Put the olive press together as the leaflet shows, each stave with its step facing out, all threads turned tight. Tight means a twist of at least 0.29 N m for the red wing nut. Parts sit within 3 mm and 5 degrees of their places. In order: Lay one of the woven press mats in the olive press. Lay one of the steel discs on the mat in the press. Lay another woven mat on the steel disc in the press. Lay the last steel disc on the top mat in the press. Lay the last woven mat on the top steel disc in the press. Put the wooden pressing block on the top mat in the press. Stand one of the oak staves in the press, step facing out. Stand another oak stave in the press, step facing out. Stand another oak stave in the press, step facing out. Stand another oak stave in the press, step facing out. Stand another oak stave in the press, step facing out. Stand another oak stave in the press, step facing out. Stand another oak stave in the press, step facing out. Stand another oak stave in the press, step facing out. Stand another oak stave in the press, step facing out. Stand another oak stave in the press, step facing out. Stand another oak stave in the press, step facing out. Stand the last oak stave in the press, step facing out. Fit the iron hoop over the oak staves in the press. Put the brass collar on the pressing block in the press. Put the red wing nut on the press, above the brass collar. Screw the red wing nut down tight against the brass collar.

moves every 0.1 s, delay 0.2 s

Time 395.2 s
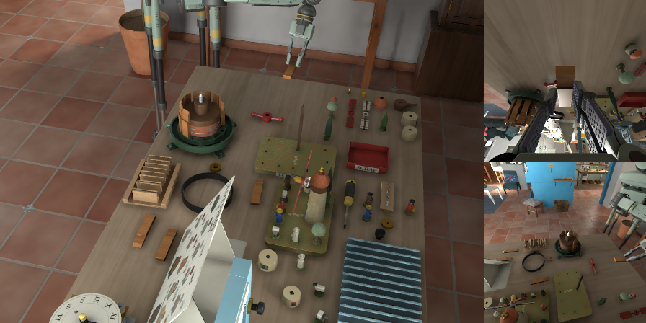C541 R552762703477584451594505465027e476708729

B501497501
B503493503
B505488505
B507484506
B508479507
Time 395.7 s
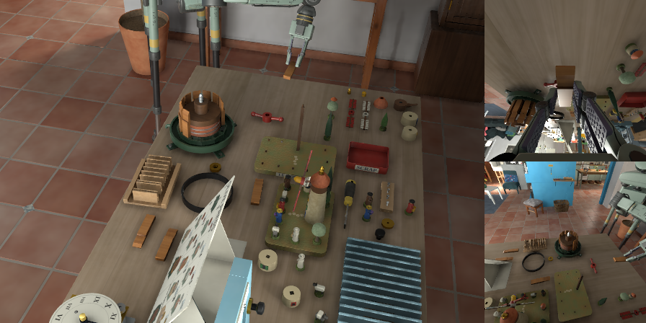C541 R552762703477584451594505466027e475708728

B510475509
B512471511
B514467512
B515465513
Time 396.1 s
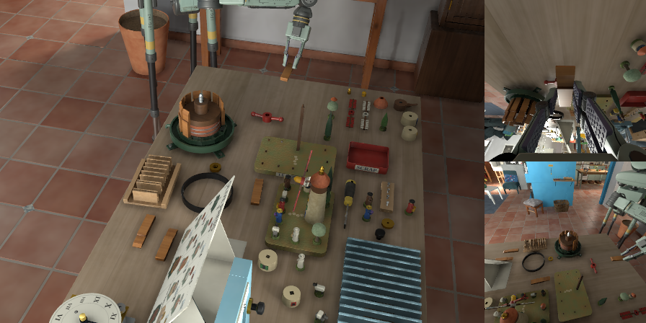C541 R547762699478584450595505468027e470708721

B516463514
B516461515
B517459515
B518458515
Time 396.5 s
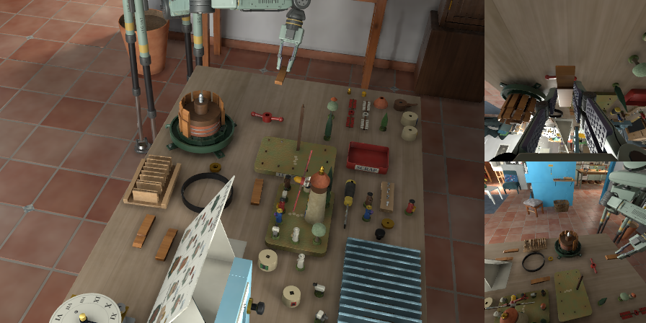C541 R541762693481584450596505472027e462708711

B518457516
B518458516
B518457516
B518458516
